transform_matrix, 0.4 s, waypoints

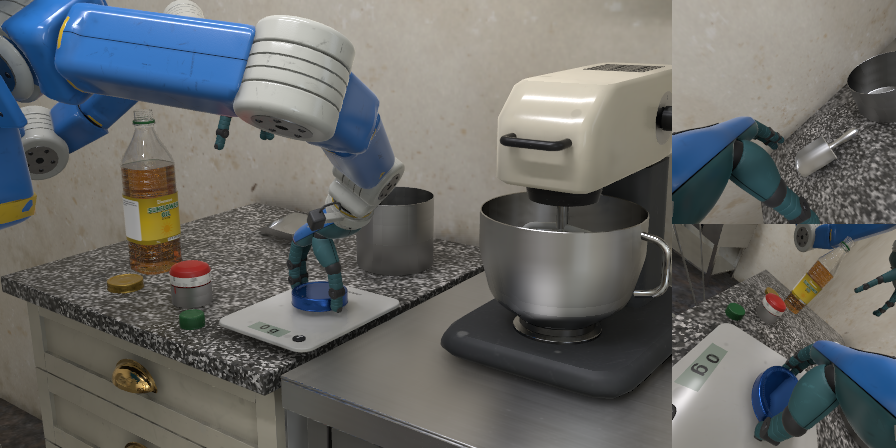R 438 -313 39, 0 0 -100, 26 97 0, 78, tips 15 1 124, 21 94 125, 4 95 125. L 615 3 207, 0 0 -100, -100 0 0, 96, tips 15 12 123, 21 -106 124, 4 -106 125. Camera -417 -1071 466, 74 62 -27, 64 -77 -2
right matrix: -0.967 0.255 -0.001 0.438 0.255 0.967 -0.003 -0.313 0.000 -0.003 -1.000 0.039; gripper: 0.078; thumb: 0.015 0.001 0.124; index: 0.021 0.094 0.125; middle: 0.004 0.095 0.125
left matrix: 0.001 -1.000 -0.003 0.615 -1.000 -0.001 0.002 0.003 -0.002 0.003 -1.000 0.207; gripper: 0.096; thumb: 0.015 0.012 0.123; index: 0.021 -0.106 0.124; middle: 0.004 -0.106 0.125

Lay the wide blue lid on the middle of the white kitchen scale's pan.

right matrix: -0.967 0.255 -0.001 0.437 0.255 0.967 -0.003 -0.314 0.001 -0.003 -1.000 0.032; gripper: 0.063; thumb: 0.015 0.016 0.125; index: 0.021 0.083 0.126; middle: 0.004 0.091 0.125
left matrix: 0.001 -1.000 -0.002 0.615 -1.000 -0.001 0.001 0.003 -0.001 0.002 -1.000 0.207
